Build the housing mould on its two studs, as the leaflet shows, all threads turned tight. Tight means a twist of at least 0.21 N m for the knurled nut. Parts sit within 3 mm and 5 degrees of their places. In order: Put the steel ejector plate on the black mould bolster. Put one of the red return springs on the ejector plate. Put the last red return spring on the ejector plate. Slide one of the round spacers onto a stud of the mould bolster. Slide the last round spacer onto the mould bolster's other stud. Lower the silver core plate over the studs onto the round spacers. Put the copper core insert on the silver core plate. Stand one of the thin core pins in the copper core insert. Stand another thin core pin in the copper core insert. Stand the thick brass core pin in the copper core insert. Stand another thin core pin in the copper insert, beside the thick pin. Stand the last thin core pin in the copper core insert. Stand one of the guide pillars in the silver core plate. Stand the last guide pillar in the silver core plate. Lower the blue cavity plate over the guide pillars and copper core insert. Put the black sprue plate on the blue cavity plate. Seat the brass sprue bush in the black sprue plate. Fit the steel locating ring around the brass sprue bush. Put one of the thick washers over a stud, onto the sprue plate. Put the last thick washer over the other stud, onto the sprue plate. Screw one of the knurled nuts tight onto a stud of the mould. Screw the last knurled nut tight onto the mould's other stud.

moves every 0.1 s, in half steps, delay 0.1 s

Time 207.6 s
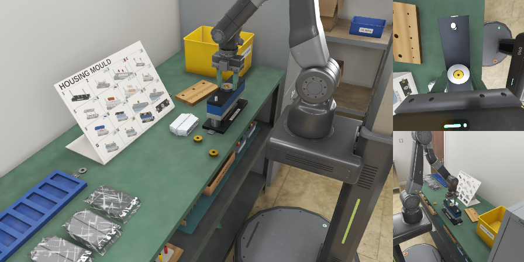C536 R526659538500600500588500453051e562523503

hold
hold
hold
R501500502500500500515
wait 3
R502498499
R502488499
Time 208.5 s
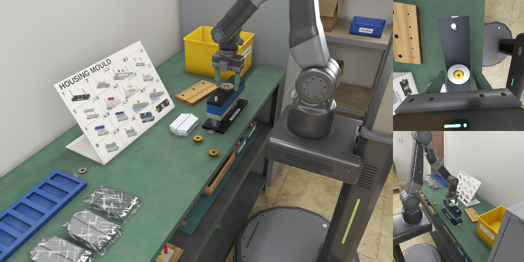C536 R526660538500600500588500453066e561523503

R500478500500500500474
R489468506
R475464517
R453472537
R434484552
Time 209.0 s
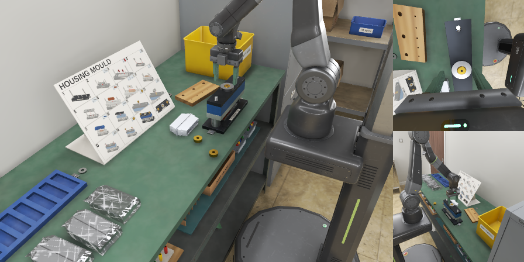C536 R522652541500600500588500453054e564523502

R423498560498504501500
R421508564495508504500
R422522563494510505500
R426534561494514505500
R426544555492516506500
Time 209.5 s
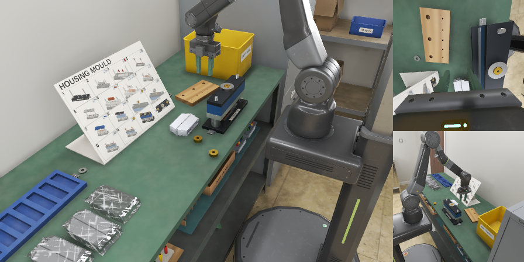C536 R500655558498600496585500447040e546532515

R428552551492516506500
R430558547493516508500
R430560544493516508500
R432560543493514508500
R432560540495512507500
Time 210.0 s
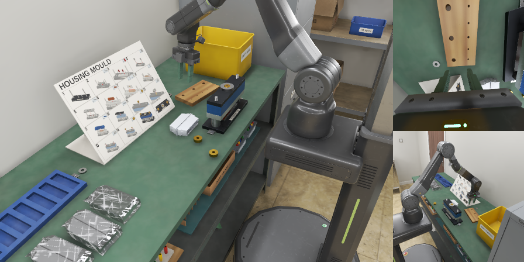C536 R480670572491599489576500435040e529549530

R439554532
R450546527500502503500
R465532517
R480520510
hold
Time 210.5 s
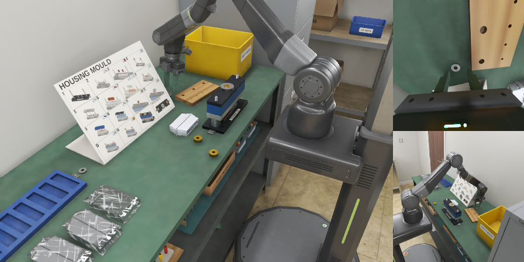C536 R466683579488599487573500432040e519562537

hold
R502498499
hold
hold
R500504497
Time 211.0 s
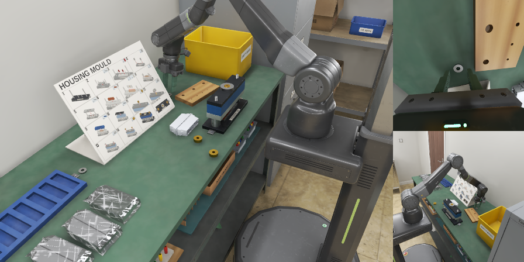C536 R465684580488599488573500432040e519563537

R498512497
R496520495
R496522495
R498520494
R499514496
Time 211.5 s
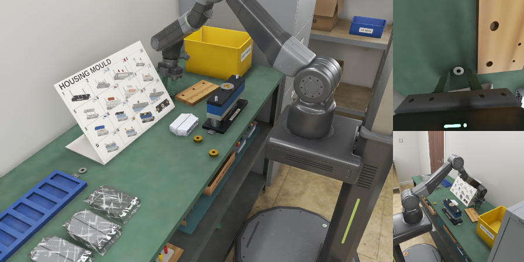C536 R464689579488599488573500432040e517566537

hold
hold
R502498499500500500460
hold
hold
hold
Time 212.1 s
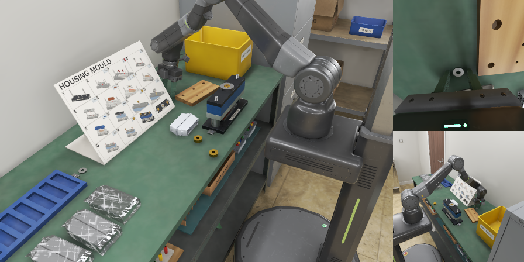C536 R464690579488599488573500432025e516567538

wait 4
R502496499
R502488499
R506476498
R523462494
R543450490
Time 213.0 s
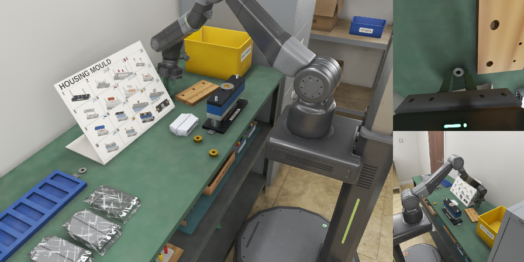C536 R465687579488599488573500432025e519563536

R562440485
R573436483499496498500
R579436481499492498500
R580438478500490500500
R583440476500488500500
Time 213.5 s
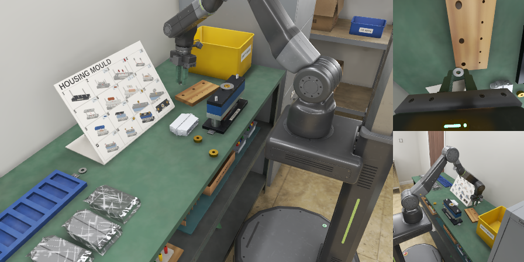C536 R484670575489599487576500435025e534545531

R584442475499488498500
R586444473499488498500
R586448473500486500500
R589456471500486500500
R592464471499488498500
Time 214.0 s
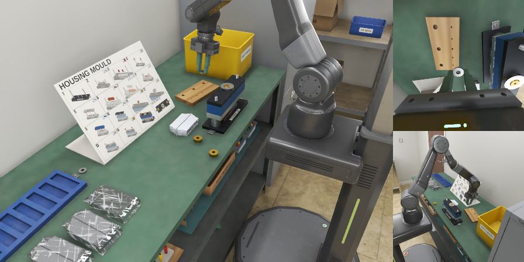C536 R507655568490598486583501445025e553531522

R595474469499488498500
R595484469500488497500
R585498472502492499500
R570510479500496500500
R547514486
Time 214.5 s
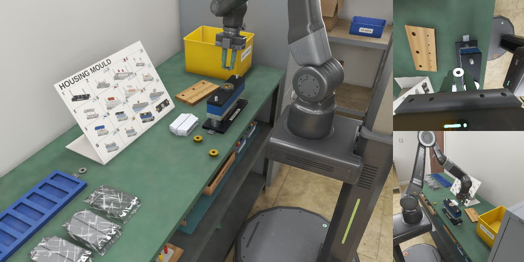C536 R531651560492598485588500453025e567524515

R527512492
R509508495
hold
hold
R502498499
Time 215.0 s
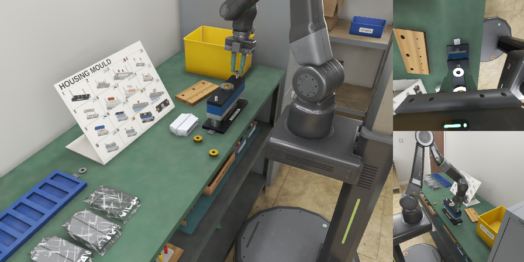C536 R536654559492598485588500453025e567524515

hold
hold
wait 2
R500502500
R500506500
R500510497
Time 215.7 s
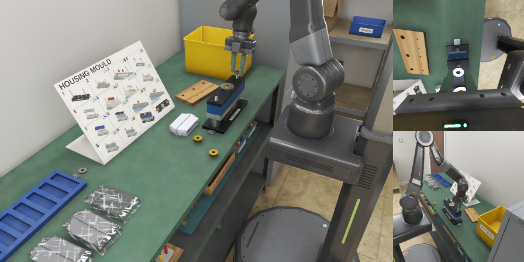C536 R536654559492598485588500453025e567524516

R500510497
R502508499
R502510499
R502510499
R499510498
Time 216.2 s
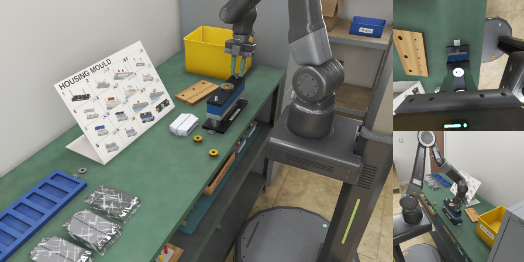C536 R537657559492598485588500453025e565525517

R500510497
R502510499
R502506499
hold
hold
R500502497500498500516
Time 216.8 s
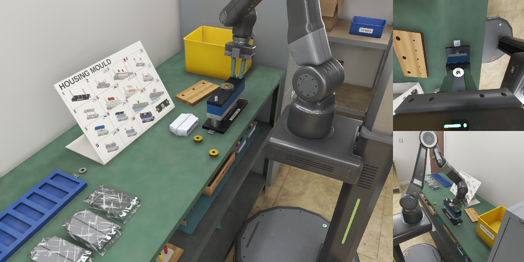C536 R537659559492598485588500453025e564526519

hold
hold
hold
hold
hold
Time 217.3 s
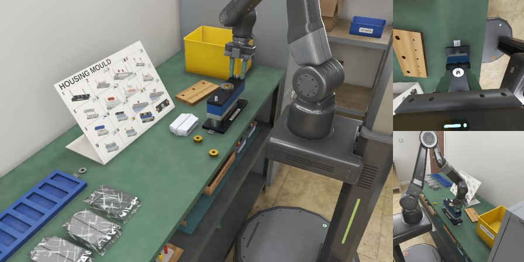C536 R537660559492598485589500454041e564526519

R500494500
R501482502
R499472498
R491464489
R475466468
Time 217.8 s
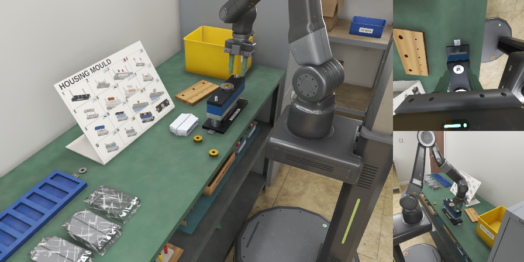C536 R536654558492598485589500454041e567524515

R456474443
R439484426
R433490418
R432494416500500500500
R430496417502502499500
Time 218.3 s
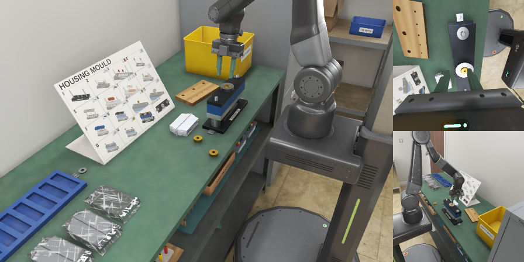C536 R520650539493599485589500454041e566522504

R429500419
R427504420503500500500
R427506420504500499500
R427506420
R427508423502500499500
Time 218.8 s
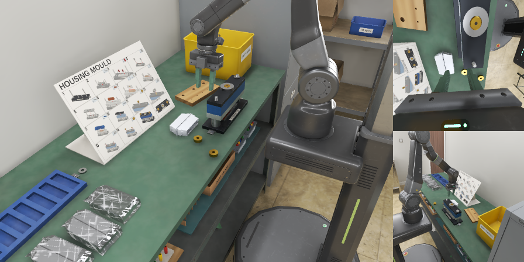C536 R500651517494599489588500453041e558523495

R425512424502500499500
R425514424504500499500
R424514425
R423516428502500499500
R423518431503500498500
